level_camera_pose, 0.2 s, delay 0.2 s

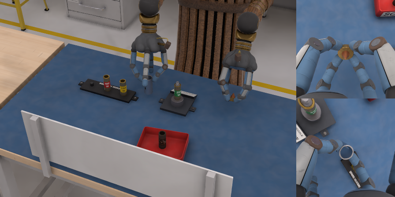R -33 1193 1528, -4 90 -44, -100 0 9, 26, tips 0 -23 178, 132 0 169, -1 22 177, -131 0 169. L 281 1191 1397, -21 77 -60, -84 -46 -29, 27, tips 0 24 178, 24 1 178, 0 -23 177, -23 0 178. Camera 1307, -2 65 76, 100 3 0
R492798632496590456400500509026t500500500i500500500m500500500r500500500 L570798599479577440416454471027t500500500i500500500m500500500r500500500

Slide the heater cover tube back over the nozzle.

R493783632496590456400499508011t500530480i487500507m502460470r514500508 L570798599479577440416454471013t499468478i457502468m500539472r544503466
